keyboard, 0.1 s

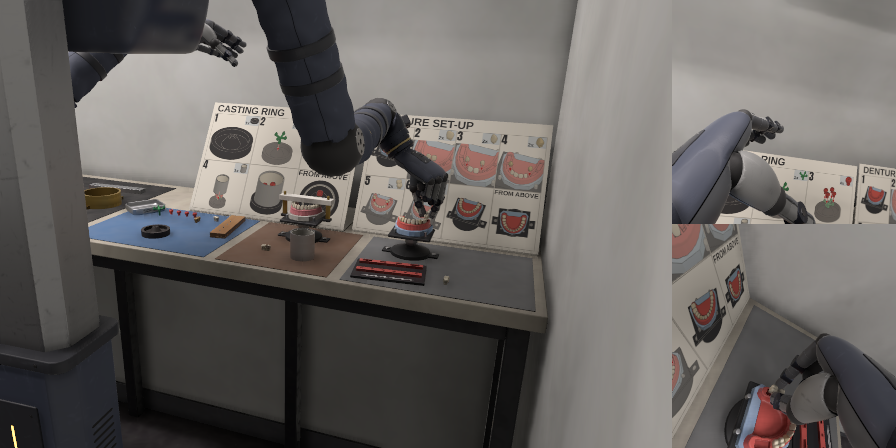R 202 315 1071, 6 100 3, 89 -4 -45, 0, tips 15 37 124, 16 56 126, 6 45 64, -10 41 58, -22 41 52. L -221 15 1252, 81 55 18, 2 29 -96, 96, tips 15 12 123, 21 -106 124, 4 -106 125, -13 -107 122, -28 -104 102. Base. Camera 410, 1 31 95, 100 -3 0

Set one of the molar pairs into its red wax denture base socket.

R> f1
